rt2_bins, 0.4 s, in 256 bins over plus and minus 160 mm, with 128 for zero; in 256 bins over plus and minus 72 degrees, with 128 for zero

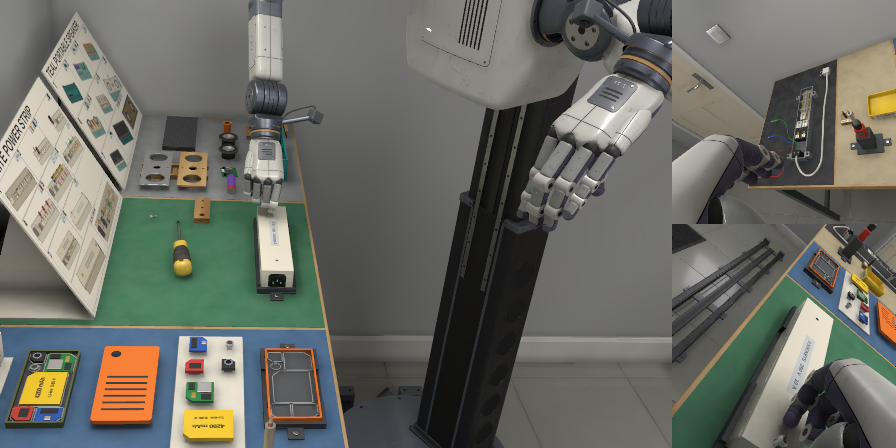R 269 -290 49, 0 0 -100, 53 85 0, 8, tips 18 30 107, 18 63 108, 7 43 74, -10 41 66, -21 39 60. L 428 455 466, 0 0 -100, -100 0 0, 96, tips 15 12 123, 21 -106 124, 4 -106 125, -13 -107 122, -28 -104 102. Base. Camera 1131 881 846, -58 -65 -49, -78 62 10

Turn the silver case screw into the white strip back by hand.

0 129 128 125 128 128 128 231 128 128 128 128 128 128 128 128 128 128 128 128 128 128 128 128 128 128 128 128 128 0 128 128 128 128 128 128 128 128 128 128 128 128 128 128 128 128 128 128
